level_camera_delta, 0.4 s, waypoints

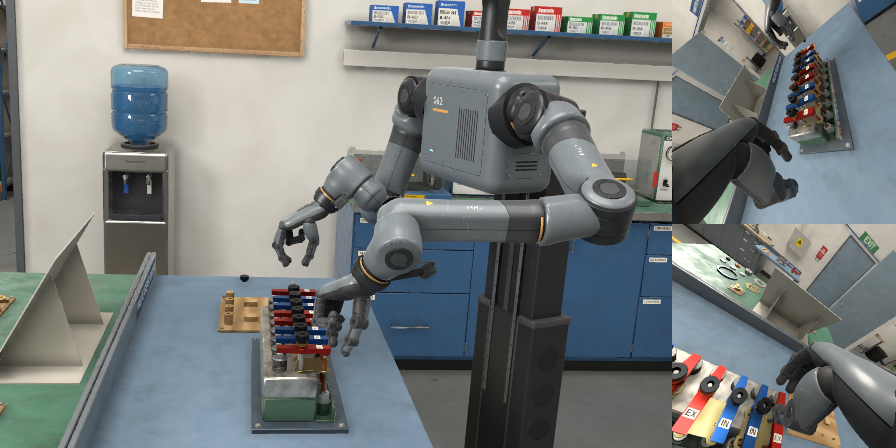R -63 484 1686, 0 100 0, -99 -1 12, 24, tips 13 26 122, 25 67 124, 6 65 123, -13 41 60. L 30 503 1263, -13 98 -11, 66 0 -75, 13, tips 16 -26 123, 25 -67 125, 6 -43 74, -13 -40 67. Base. Camera 719, 1 23 97, 100 -5 0

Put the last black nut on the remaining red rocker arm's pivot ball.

R500470501500500500502t503499501i500500500m500503501r500499506 L500500500500500500501t500500500i500500500m500500500r500500500 B500500500
